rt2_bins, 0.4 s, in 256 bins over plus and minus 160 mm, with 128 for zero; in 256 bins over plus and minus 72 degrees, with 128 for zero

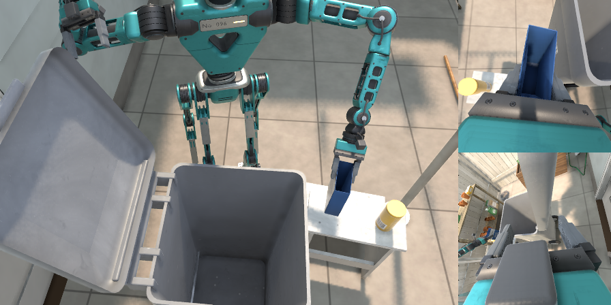R 232 -400 1254, 84 10 -53, -9 -94 -32, 94. L 543 322 850, 62 -29 -73, -43 -90 0, 53. Camera 1102 -142 1919, -56 8 -82, 17 99 -2

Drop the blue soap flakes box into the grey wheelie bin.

0 128 128 128 128 128 128 0 131 119 177 128 128 128 117
